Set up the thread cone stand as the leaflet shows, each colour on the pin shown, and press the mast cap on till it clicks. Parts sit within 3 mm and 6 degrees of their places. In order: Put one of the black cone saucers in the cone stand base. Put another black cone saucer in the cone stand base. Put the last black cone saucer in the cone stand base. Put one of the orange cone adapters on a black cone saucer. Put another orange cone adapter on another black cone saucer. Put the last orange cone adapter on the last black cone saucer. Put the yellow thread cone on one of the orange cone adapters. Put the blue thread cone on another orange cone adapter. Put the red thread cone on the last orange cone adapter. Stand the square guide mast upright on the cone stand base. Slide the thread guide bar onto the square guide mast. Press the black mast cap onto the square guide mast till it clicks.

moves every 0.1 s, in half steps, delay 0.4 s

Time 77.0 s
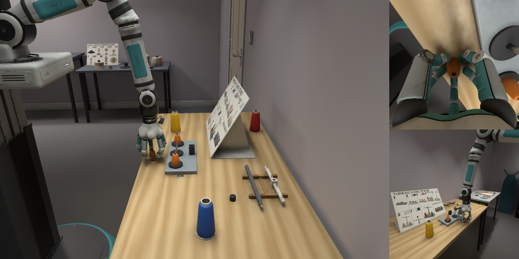C523 R452644518500600500525500403038t500473647i526492647m516522646r484523646l474492647e424483515

Rt500505500i495502500m498496500r502497500l505502500
Rr503496500
Rt500505500i495502500m497497500l506502500
Rt500505500i495502500m499499500r503496500l503501499
Rt500501500i498500500r500499500
Rt500504497i494502496m497495497r503495497l507502496
Rt500507496i489503494m494490495r506491495l512503494
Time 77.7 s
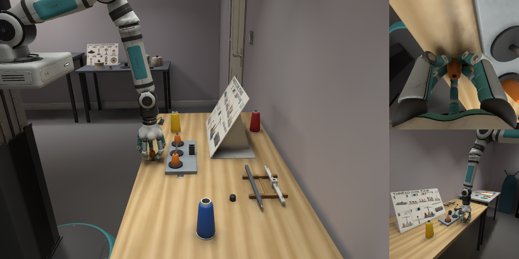C523 R451644518500600500525500403031t500477647i522493647m514520646r486520646l478493647e424483515

R500496498t500509495i487504492m492489493r508490493l514504492
R500478498t500508496m493490494l513504493
R500458498r507491494
R504442499i488504494
R512432500500498500500
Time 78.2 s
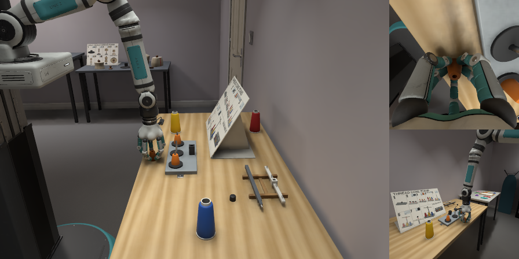C523 R451644518500600500525500403027t500479646i520494647m514518646r487518646l480494647e424483515

R529428502500496500500
R548432505500496502500
R569442509500494502500
R582454510500492500500
R582472510500492500500
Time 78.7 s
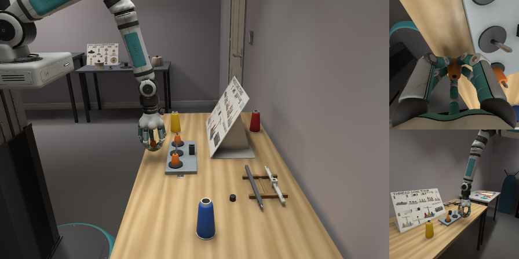C523 R454631518500600500526500403027t500480646i520494646m513518646r487518646l480494646e420473515

R569488507500494500500
R540504504
R515514501
R500512498
hold
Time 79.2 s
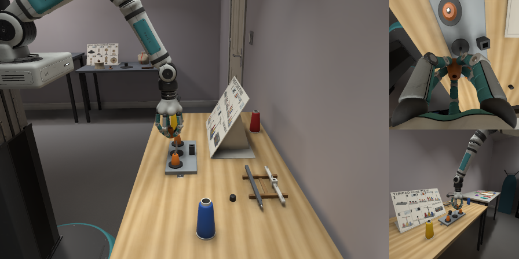C523 R474619521499600500532500405027t500480646i520494646m513518646r487518646l480494646e418470515

hold
Rm493491495l513503494
hold
hold
R498506498
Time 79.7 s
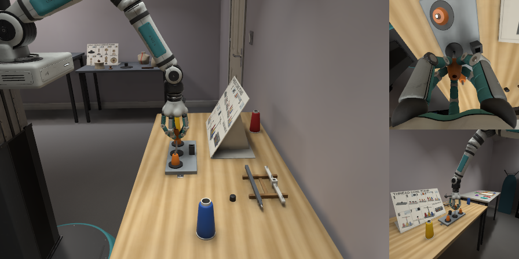C523 R477621521500600500532500405027t500480646i520494646m513518646r487518646l480494646e420474515

R498514500
R498528500
R498538498
R498552498
R498558498
R498548498
R500530498
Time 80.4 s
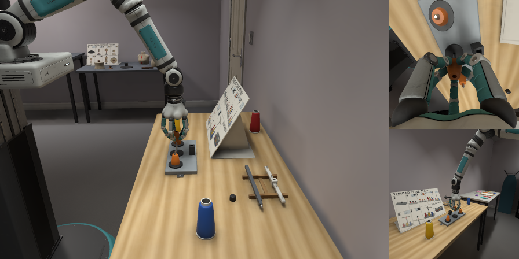C523 R477625522500600500532500405027t500480646i520494646m513518646r487517646l480494647e421477516

R497512496
hold
hold
hold
hold
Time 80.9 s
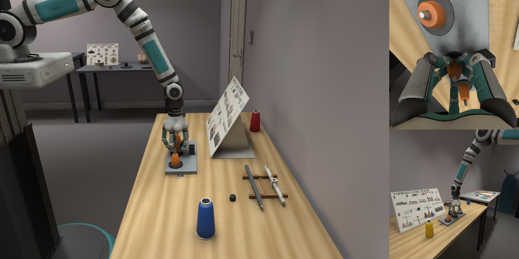C523 R477638522500600500532500405027t500480646i520494646m513518646r487517646l480494647e425487516

Rt500506497i491503496m494493496r506494496l510502496
R498494498t500502499i497501499m498498499r502498499l503501499
R498474498t500499500i501500500m500501500r499500500l499500500
R500454498
R500450498t500499500m501500500r500501500
R498462498t500499500i501500500m501501500r500501500l499500500
R498478498t500497500i503499500m502502500r499503500l497499500
Rt500493500i507497500m504506500r496505500l492497500
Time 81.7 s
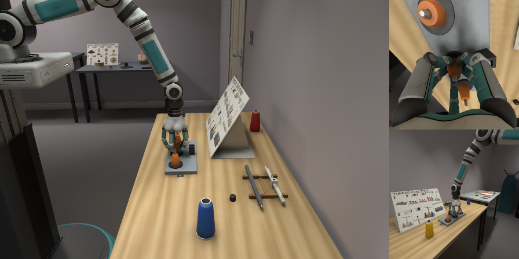C523 R477636521500600500532500405029t500479646i521493647m514519646r487518646l479494647e425485516

Rt500493500r496506500
Ri505498500r497504500
Rt500497500m501501500
Ri502500500
Rt500491503i513496503m505507503r495507503l487496503
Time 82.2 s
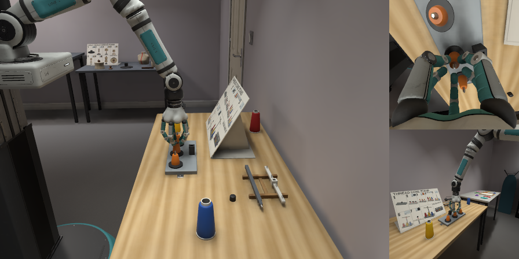C523 R477628521500600500532500405035t500475646i524492647m516521646r485521646l476493647e422479516

Rt500475505i538488505m515521505r484522505l459486504
Rt500455503i563479495m525534503r475534503l435478493
Rt500453499i569478482m529541498r470541498l432478481
Rt500467496i549484479m522530495r478530495
Rt500482495l481494489
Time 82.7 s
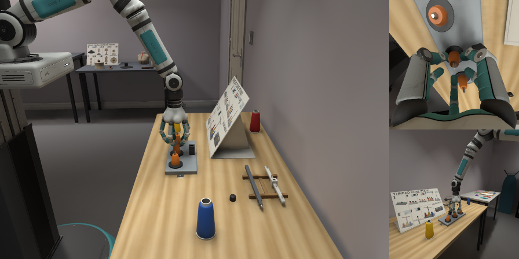C523 R477628521500600500532500405053t500465648i535489648m520528648r480528648l465489649e422479516

Rt500491497i510497492l490496492
Ri506498495l494498495
Rm501501500
R496498503t500506500m499499500r501499500
R491492524502498491500t500512500m497496500r503496500
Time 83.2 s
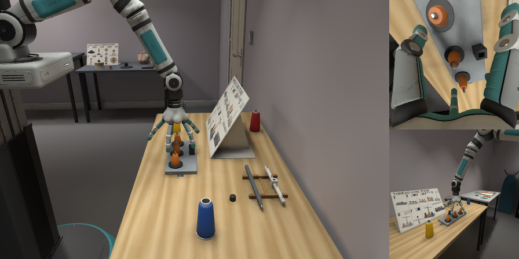C523 R477628521500600500532500405158t500413647i608465633m552571647r448571647l393466634e422479516

R485486550505498483500t500513500m494493500r505493500
R476480574507498474500t500510500m494492500r506492500
R471476589510496467500t500507500m494491500r506491500
R470474596511496465500t500506500m494491500r506491500
R470476596511496465500m494491500r507491500
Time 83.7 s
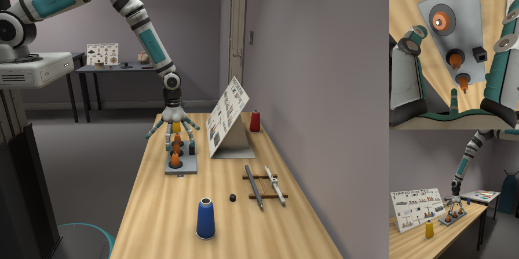C523 R476627525504600501533500406153t500417647i613463629m551569647r450569647l387464629e422478517

R470476594513496465500t500505500m493491500r507491500
R472476593514494467500t500505500m493491500r507491500
R472476593516492466500t500507500m493491500r507491500
R473478591516492466500t500507500m493491500r507491500
R472478587516492468500t500508500m493491500r507490500
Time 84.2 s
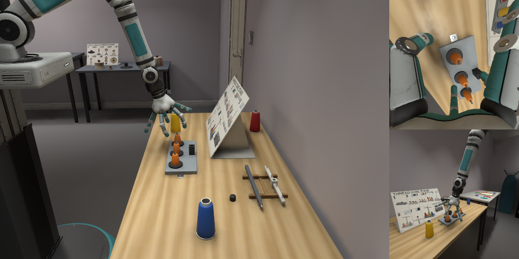C523 R470621550533594510535497406124t500428647i613463629m541556647r459556647l387464629e414468530

R474482585518492468500t500508500m493490500r507490500
R481490577517492470500t500508500m493490500r507490500
R489498567515494475500t500508500m497496500r503496500
R498508541511496486500t500509500m497496500r503496500
R503514518505498493500t500510500
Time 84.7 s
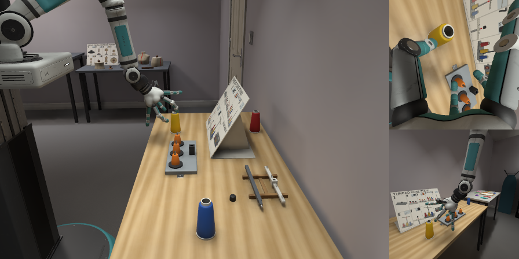C523 R464615576559577525541498409095t500439647i613463629m531543647r469543647l387464629e406467545

R505510503t500501499m499498499
R500502500500500500500t500504499i498500501m497495499r503496499l501500501
Rt500503500i499500500m500499500r500500499l500500499
Rr499500500
Rt500501500i502500499r499501500
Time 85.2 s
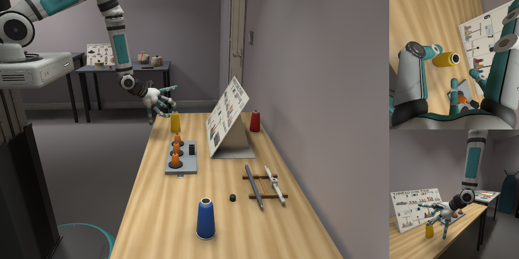C523 R463616589569564533544500410074t500452647i613463629m526536647r475535647l387464629e405475556

Rt500502499i500500501m498498499r501498499l499499499
R499498496t500502500i501500500m500501500r500501500l496499496
Rl496499496
Rl497499497
hold
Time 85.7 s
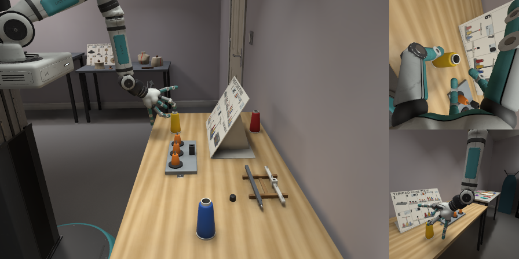C523 R463616589569564533544500410070t500455646i613463629m525534647r475534646l391465632e405476556

hold
R506512501t500503500m498497500r502497500
R515526505t500507500m496494500r504495500
R520534508t500510500m494491500r505492500
R520534508t500505500m497496500r502496500
R516530507t500505500m497496500r502496500
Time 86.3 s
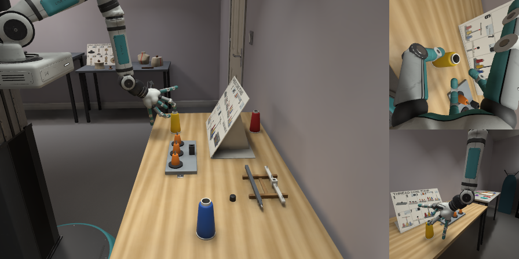C523 R464617589569564533544500410069t500457647i613463629m525534647r475535646l389464631e405476556

R511522504t500501500r501499500
R504510501t500505499i498500501m497496499r502497499l499500499
Rt500502500i499500500m499499500r501499500l498499498
Rm499499500
Rt500504499i499501501m497496499r502497499l499500499
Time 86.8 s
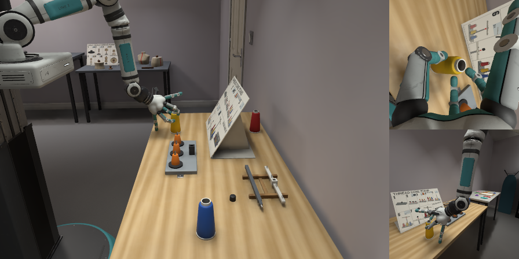C523 R469626591569564533544500410052t500466647i613463629m520527647r479528646l389464631e409485557

Rt500501500i502500499m499499500r501500500l498500498
Rt500504500m497496500r502497500
Rt500498501m501500500r502498501
Rr502497501
Rt500498500r502497500
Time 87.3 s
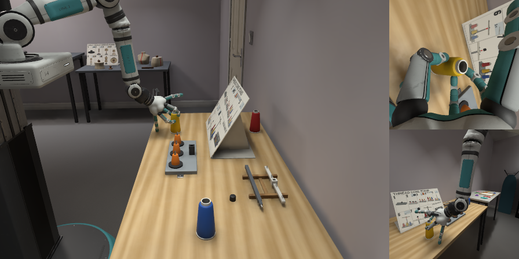C523 R469627591569564533544500410045t500471646i611464630m518524646r481526646l389464631e409486558

Rr503496500
Rr503495500
Rr501498500
Rt500504498i499500501m498498499r501498498l498499498
Rt500508497i497501503m496496498r503496497l500499500
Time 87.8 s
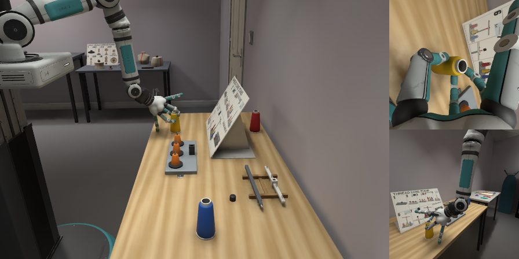C523 R469627591569565533544500410043t500469647i613464629m518524646r483523647l390465632e409486558

R500494498t500510496i493502506m495494497r504494496l504501503
R500476498t500508497i493502506l506502505
R498454498i493502506l507502506
R497438496i494502505m497494498r503495498l506502505
R499428494i494502505l506502504
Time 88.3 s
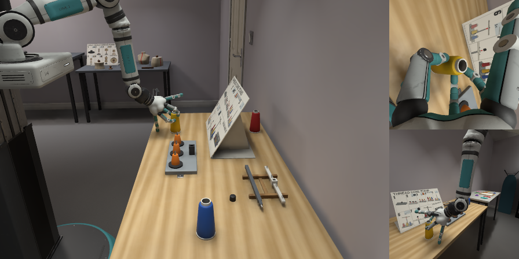C523 R469627591569565533544500410040t500471646i612464630m517523646r485521646l390464632e409486558

R501424484500502500500m498494498l504501503
R500426469500504500500
R503436444500506500500l503501502
R507452421498508500500i499500501l501500500
R509472402498510500500
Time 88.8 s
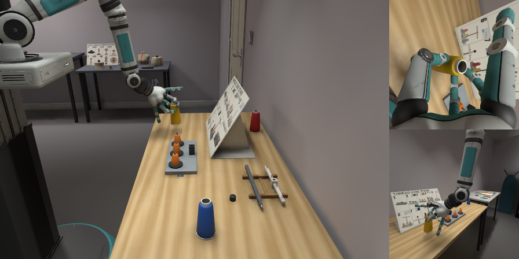C523 R469613591569564533544500410038t500471646i602467638m516523646r486520646l400467640e406475555

R508486395498514502500l501500500
R507492391498516502500m497494497l504502502
R509492390500516500500l506502503
R509492390500516498500
R509492390500516498500r502496498l505502503
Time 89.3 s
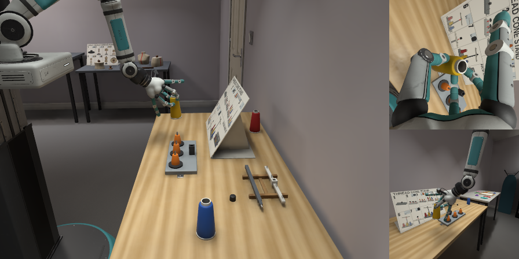C523 R471600571570565528537499407038t500471646i599468641m516523646r486520646l402468641e403461543

R507494391500516500500
R507494393502518498500
R507502401502516498500
R506510415502514498500m498493497
R504518448500510498500
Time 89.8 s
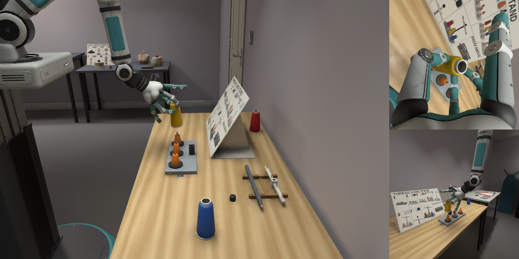C523 R474599542573566517523499403038t500471646i598468641m516522645r486520646l408470644e407458527

R500520480
R499512496
hold
hold
hold
